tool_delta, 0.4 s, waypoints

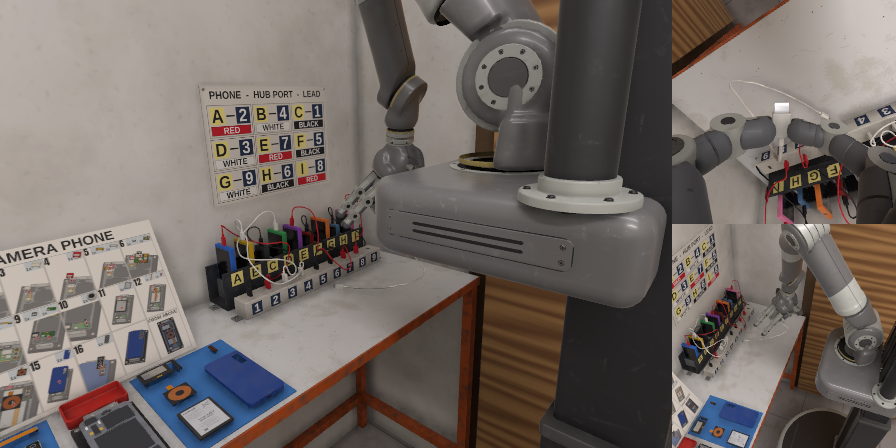R 129 252 928, -3 99 15, -98 1 -22, 8, tips 0 -19 158, 30 126 155, 0 13 160, -30 126 156. Base. Camera 1267, -1 27 96, 100 4 0

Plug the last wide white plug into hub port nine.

R542445583502496517492t500513492i500500500m500480487 B500500500
